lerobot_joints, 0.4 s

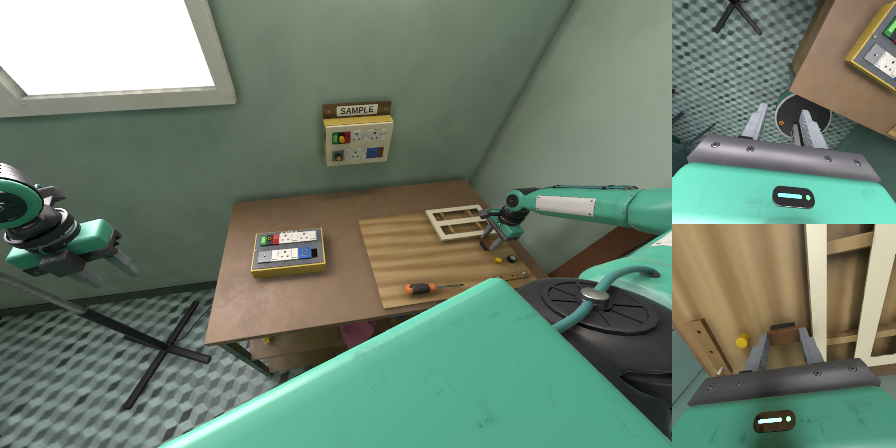R joints 58 92 -97 79 101 -52 -92, 350 -757 45, 0 0 -100, 96 -27 0, 43. L joints 88 59 -81 119 93 -97 59, 497 277 317, 0 1 -100, -1 -100 -1, 48. Torso joints 704. Base. Head -24 49. Camera 125 -33 713, 60 -27 -75, -41 -91 0
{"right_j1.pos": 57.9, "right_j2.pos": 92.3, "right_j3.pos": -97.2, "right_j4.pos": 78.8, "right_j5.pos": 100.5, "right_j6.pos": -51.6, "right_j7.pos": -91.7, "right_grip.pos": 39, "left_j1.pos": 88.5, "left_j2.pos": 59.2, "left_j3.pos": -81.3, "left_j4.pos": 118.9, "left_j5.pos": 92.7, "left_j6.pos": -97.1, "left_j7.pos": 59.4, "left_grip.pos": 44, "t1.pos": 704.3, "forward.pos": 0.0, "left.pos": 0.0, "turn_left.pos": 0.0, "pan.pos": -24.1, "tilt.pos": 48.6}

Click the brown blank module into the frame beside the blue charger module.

{"right_j1.pos": 58.1, "right_j2.pos": 92.7, "right_j3.pos": -96.7, "right_j4.pos": 79.2, "right_j5.pos": 100.4, "right_j6.pos": -52.4, "right_j7.pos": -91.7, "right_grip.pos": 30, "left_j1.pos": 88.5, "left_j2.pos": 59.2, "left_j3.pos": -81.3, "left_j4.pos": 118.9, "left_j5.pos": 92.7, "left_j6.pos": -97.1, "left_j7.pos": 59.4, "left_grip.pos": 44, "t1.pos": 704.4, "forward.pos": 0.0, "left.pos": 0.0, "turn_left.pos": 0.0, "pan.pos": -24.0, "tilt.pos": 48.7}
